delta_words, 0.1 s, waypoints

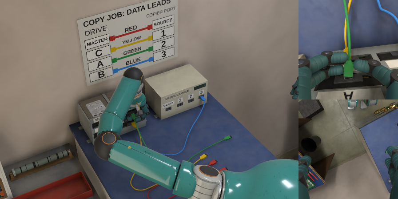R 517 966 1210, 0 100 0, -100 0 -4, 126, tips 0 -75 146, 12 74 147, -12 74 147. L -103 1211 1377, -5 99 15, -96 0 -29, 10, tips 0 16 129, 12 -9 131, -12 -14 131. Base. Camera 1290, -2 63 78, 100 4 0

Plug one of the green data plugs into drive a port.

R right 0 L right 4 up 4 away 2 tipnear 3 tipright 1 close 4t500499499i500507499m500501499 B500500500
